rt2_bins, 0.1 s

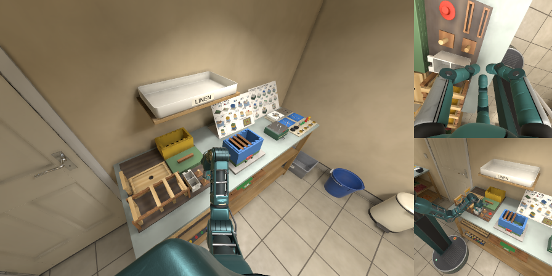R 332 402 998, -2 1 -100, -21 -98 0, 13, tips 0 -15 153, 13 8 152, -12 7 153. Base. Head 55 42. Camera 78 68 1641, 43 61 -67, 82 -57 0

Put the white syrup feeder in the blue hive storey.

0 116 141 125 128 128 137 232 128 128 128 128 128 128 128 128 128 128 128 128 128 128
